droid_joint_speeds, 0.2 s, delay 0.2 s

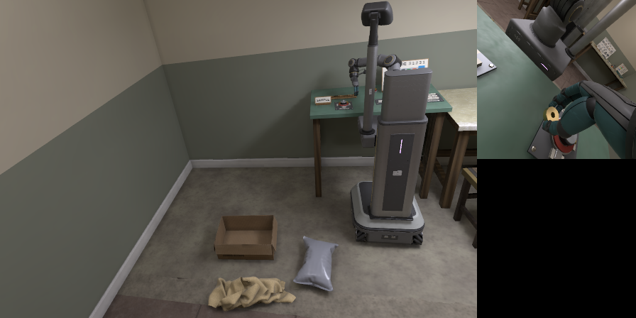R joints 11 53 59 74 -17 102 -132, 405 184 79, 0 0 -100, -100 3 0, 21, tips 12 22 104, 20 56 105, 6 57 105. Torso joints 448. Base. Camera -1815 417 948, 81 27 -52, 22 -96 -16

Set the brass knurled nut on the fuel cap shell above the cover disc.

[-0.44, 0.20, -0.05, -0.28, -0.22, 0.14, -0.22, 0.93, 0.000, 0.000, 0.000, 0.000, 0.000, 0.000, 0.000, 0.000, 0.000, 0.000, 0.000, 0.000, 0.00]
